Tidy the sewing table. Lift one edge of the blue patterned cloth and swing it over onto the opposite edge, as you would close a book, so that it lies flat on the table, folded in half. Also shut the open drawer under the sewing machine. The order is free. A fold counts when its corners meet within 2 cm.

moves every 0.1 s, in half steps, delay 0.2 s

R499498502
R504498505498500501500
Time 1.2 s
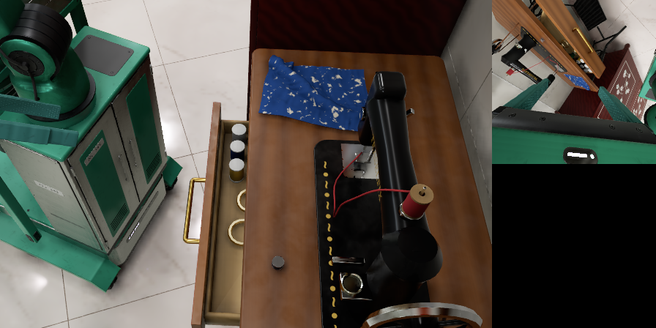C556 R432663384582552522452544576128e325588449

R516500512496498501490
R536504522490494503500
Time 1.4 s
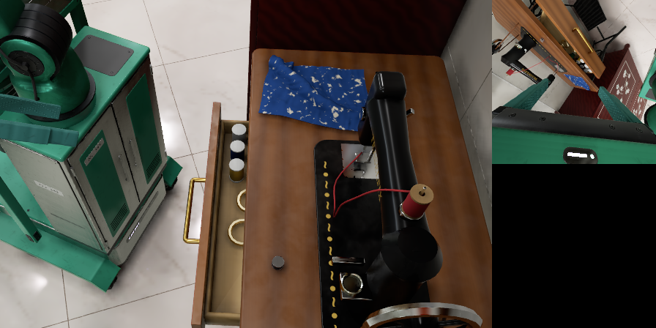C556 R433663385582552522452544576128e325587449

R559506534483492505481
R577508546479490506500
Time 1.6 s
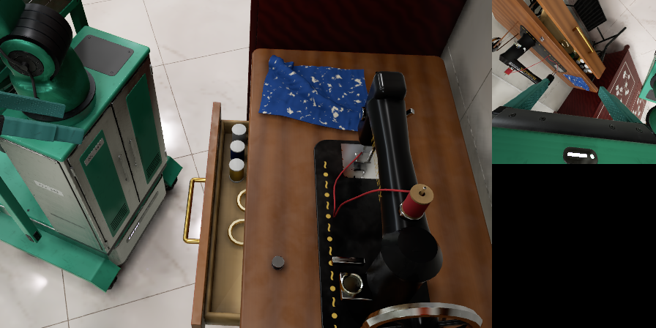C556 R435663386582553522450545574128e326586449

R584510548476490505491
R588510548476488505500
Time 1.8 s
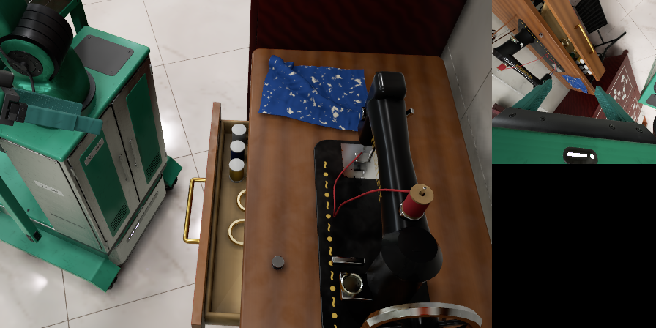C556 R445665392579558521446550567109e335580452

R589508550477488507491
R592508553477488507500
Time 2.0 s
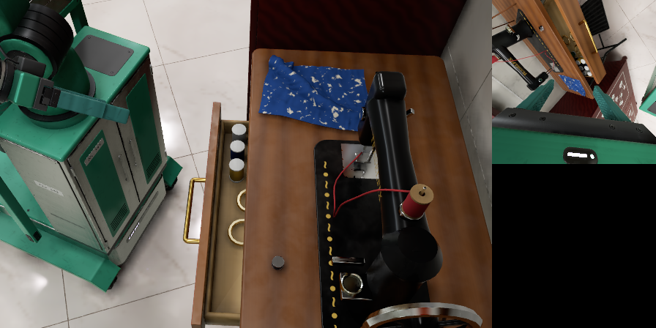C556 R455666397577562519442555560101e341577453

R589508550476490505490
R591508552476488505500
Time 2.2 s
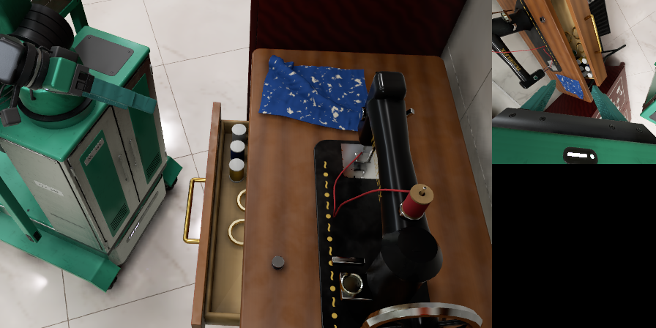C556 R465667402574566516437557552092e346574454

R589506552476488505491
R591508552476488505500
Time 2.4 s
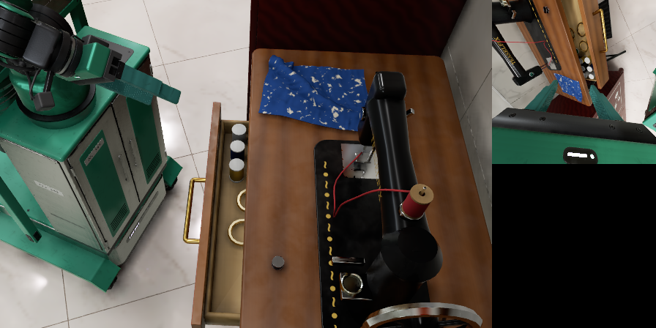C556 R476669408571569514433560544082e351572453

R589506550476488505492
R590508548477490507500
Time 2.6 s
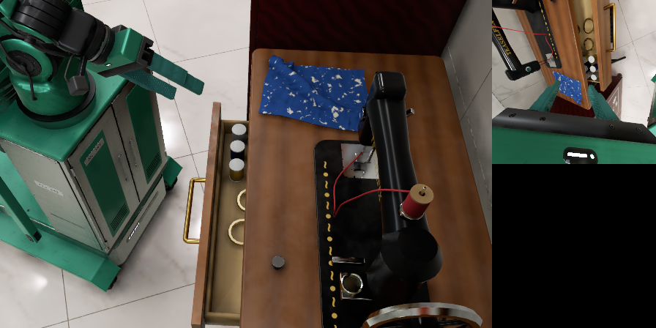C556 R486670413569572510430562535073e357570452

R592508547478490509493
R593512545482490510500
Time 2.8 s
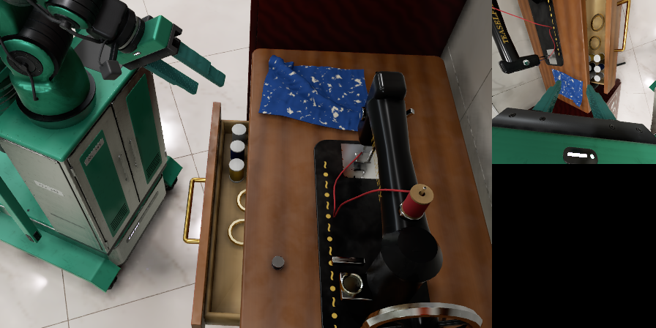C556 R493671417567574508427563528065e360569452

R593516543485490511494
R594520540486492515500
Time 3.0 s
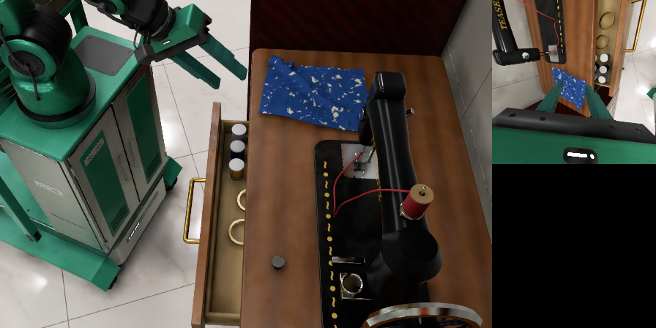C556 R506673423563578504423561519058e375565450

R591520537488494516495
R592524535491494517500
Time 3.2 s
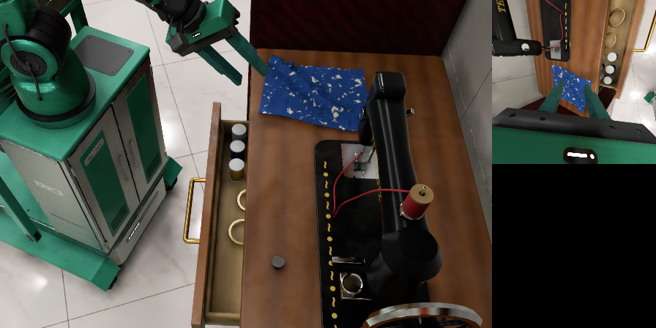C556 R517675428558582501419557513052e387564450

R593528530492494521497
R592532528495496525500
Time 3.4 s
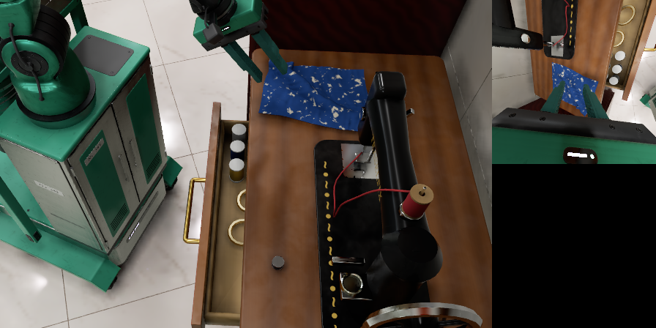C556 R524677430554584500416553510047e394563450

R589532523499498523497
R588532521499498525500
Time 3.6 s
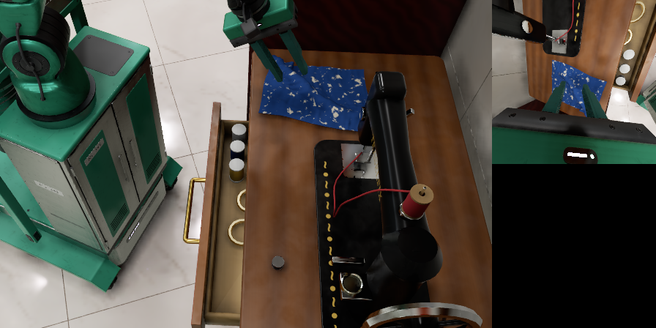C556 R537682434543590498410543507044e416565452

R587534519500498527497e669562513
R588536521502500529500e670576509
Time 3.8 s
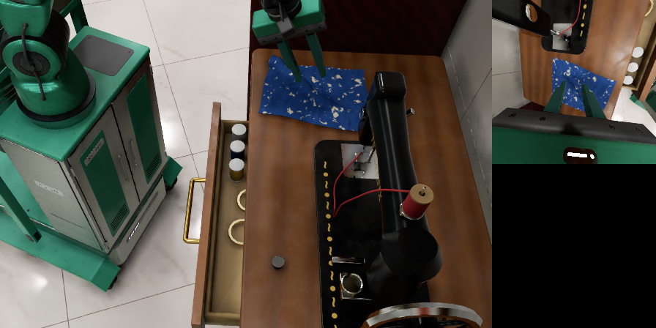C556 R547686437534594498406534506041e431569454

R587536519502500529500
R584534516502500527500
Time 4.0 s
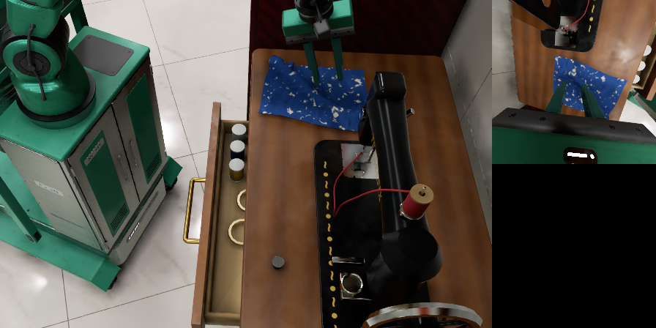C556 R558690439522597499403522506038e447576456

R578530516501500525497
R562524512500500521500
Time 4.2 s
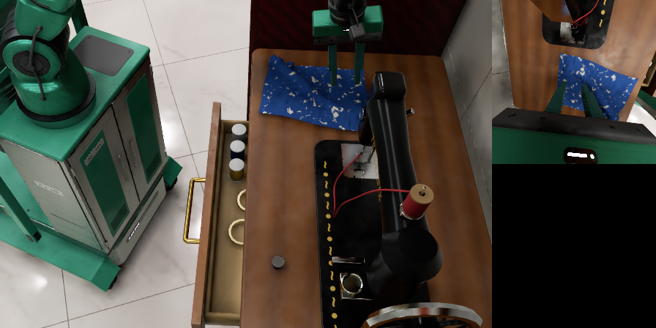C556 R567694441511599500401511506038e461585455

R540516509500500513500
R518504505502500506500
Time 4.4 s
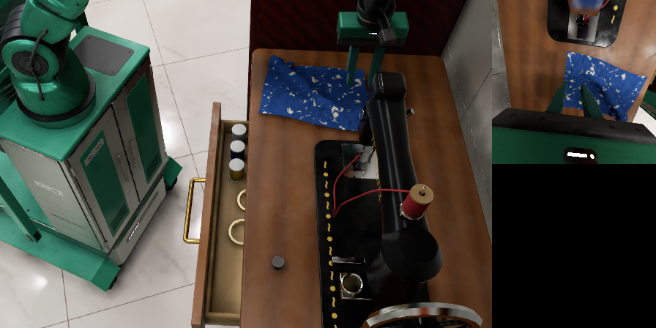C556 R575697442502600499400502506035e473594453

R505498503
hold
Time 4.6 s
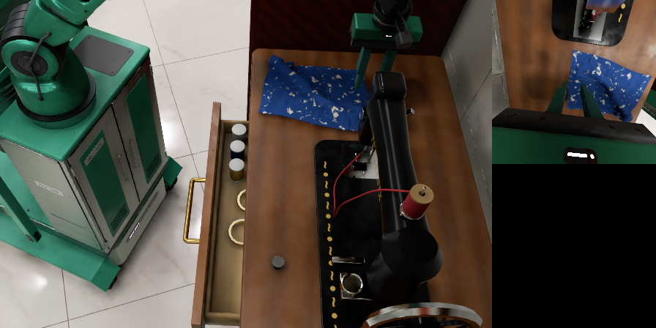C556 R577698443500600500400500506035e476597453

hold
hold
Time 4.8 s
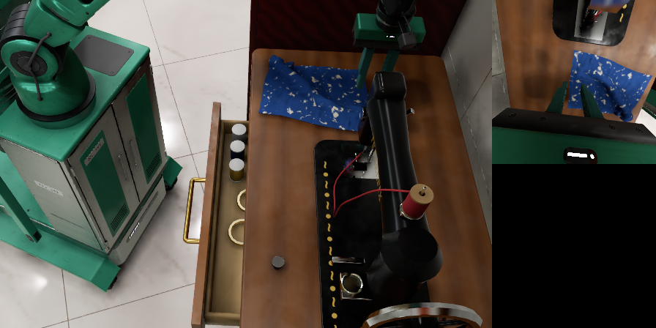C556 R577698443499600500400499506035e477598452

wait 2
R495496504
hold
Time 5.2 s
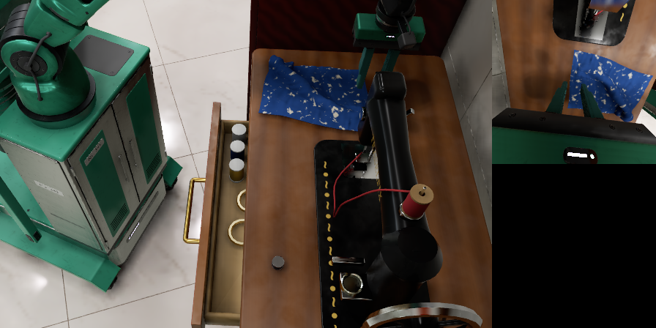C556 R577698443500600500400500506035e477598452

hold
hold
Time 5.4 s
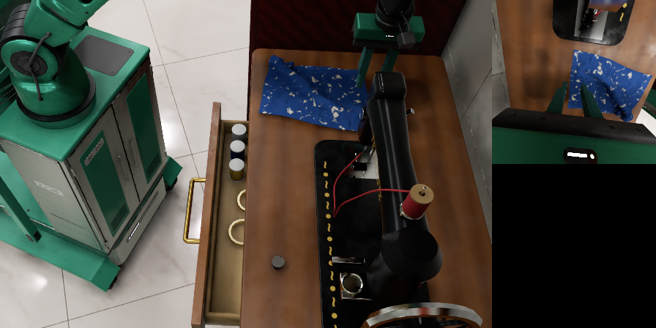C556 R577698443500600500400500506035e476597452

R497508503499498498494
R497520505
R498536507500496500500
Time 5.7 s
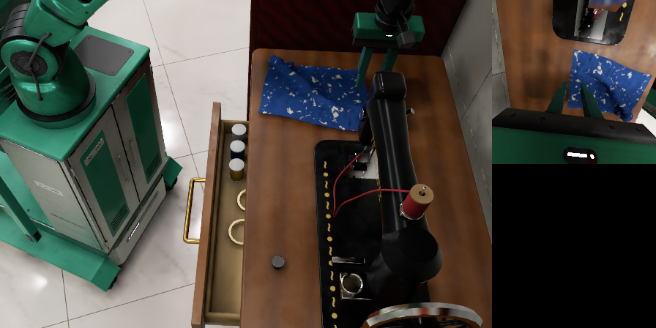C556 R577698443500600500400500506035e476597452

R496552507498496501500
R496550507
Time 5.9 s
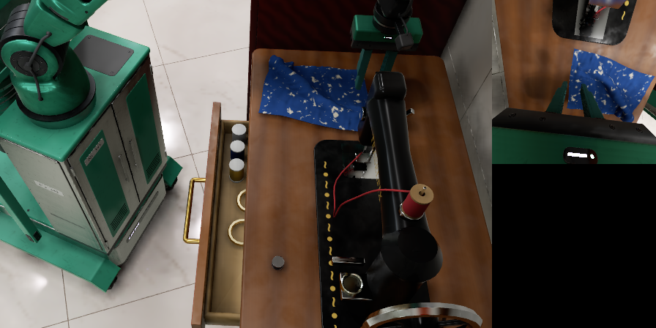C556 R577701444500600500400500505029e477598453

R497534505
R498526501
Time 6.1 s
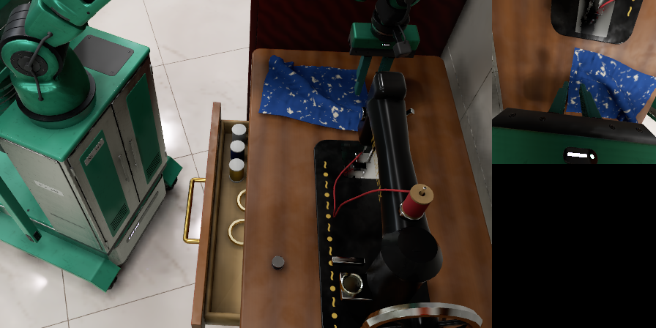C556 R577708445500600500400500503029e479600454

R496518501
hold
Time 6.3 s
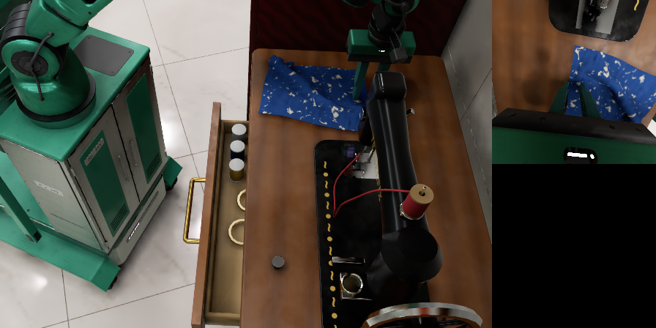C556 R577711445500600499400500503029e480601454

hold
R496504499500498500490
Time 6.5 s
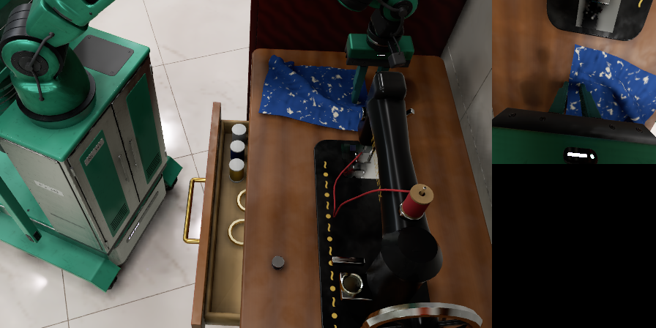C556 R577713445500600499400500503029e480601454

R494504500500498500490
R492504500500500500490
